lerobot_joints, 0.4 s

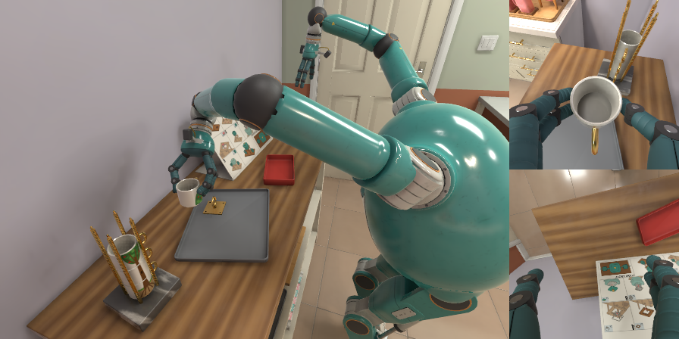R joints 147 87 -97 87 -67 103 121, 494 -353 314, 14 0 -99, 0 100 0, 126, tips 0 -75 146, 12 74 147, -12 74 147. L joints 142 59 -126 81 -80 110 51, 519 384 207, -23 70 -68, 95 31 -1, 52, tips 0 37 146, 12 -32 147, -12 -32 147. Torso joints 420. Base. Camera 102 743 574, 45 -72 -53, -86 -50 -5
{"right_j1.pos": 147.2, "right_j2.pos": 87.0, "right_j3.pos": -96.9, "right_j4.pos": 87.4, "right_j5.pos": -67.2, "right_j6.pos": 103.2, "right_j7.pos": 120.8, "right_grip.pos": 100, "right_thumb_x.pos": 0.0, "right_thumb_y.pos": -74.9, "right_thumb_z.pos": 145.6, "right_index_x.pos": 11.5, "right_index_y.pos": 73.6, "right_index_z.pos": 146.7, "right_middle_x.pos": -11.5, "right_middle_y.pos": 73.6, "right_middle_z.pos": 146.7, "left_j1.pos": 142.5, "left_j2.pos": 58.6, "left_j3.pos": -125.6, "left_j4.pos": 81.2, "left_j5.pos": -80.2, "left_j6.pos": 109.8, "left_j7.pos": 50.7, "left_grip.pos": 41, "left_thumb_x.pos": 0.0, "left_thumb_y.pos": 37.3, "left_thumb_z.pos": 145.5, "left_index_x.pos": 11.5, "left_index_y.pos": -31.8, "left_index_z.pos": 146.7, "left_middle_x.pos": -11.5, "left_middle_y.pos": -31.9, "left_middle_z.pos": 146.6, "t1.pos": 419.8, "forward.pos": 0.0, "left.pos": 0.0, "turn_left.pos": 0.0}

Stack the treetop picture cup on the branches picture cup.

{"right_j1.pos": 147.4, "right_j2.pos": 87.0, "right_j3.pos": -96.8, "right_j4.pos": 87.3, "right_j5.pos": -67.2, "right_j6.pos": 103.3, "right_j7.pos": 120.8, "right_grip.pos": 100, "right_thumb_x.pos": 0.0, "right_thumb_y.pos": -74.9, "right_thumb_z.pos": 145.6, "right_index_x.pos": 11.5, "right_index_y.pos": 73.6, "right_index_z.pos": 146.8, "right_middle_x.pos": -11.5, "right_middle_y.pos": 73.6, "right_middle_z.pos": 146.8, "left_j1.pos": 150.5, "left_j2.pos": 68.8, "left_j3.pos": -128.2, "left_j4.pos": 79.0, "left_j5.pos": -91.7, "left_j6.pos": 108.9, "left_j7.pos": 28.9, "left_grip.pos": 29, "left_thumb_x.pos": 0.0, "left_thumb_y.pos": 27.8, "left_thumb_z.pos": 144.3, "left_index_x.pos": 11.5, "left_index_y.pos": -24.3, "left_index_z.pos": 145.6, "left_middle_x.pos": -11.5, "left_middle_y.pos": -24.3, "left_middle_z.pos": 145.4, "t1.pos": 419.2, "forward.pos": 0.0, "left.pos": 0.1, "turn_left.pos": 0.0}
